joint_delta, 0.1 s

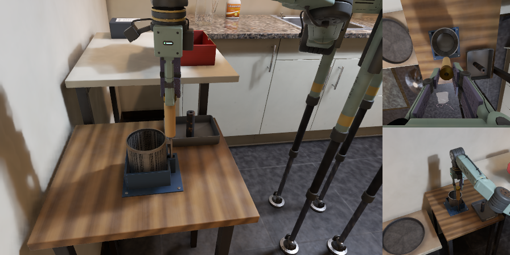R joints -72 115 98 57 -115 -98 -169, 693 429 237, 0 0 -100, 8 -100 0, 28. Torso joints 618. Base. Camera 627 925 479, 3 -83 -55, -100 -6 3

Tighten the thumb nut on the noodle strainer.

R499495490499510495564495 B500500500
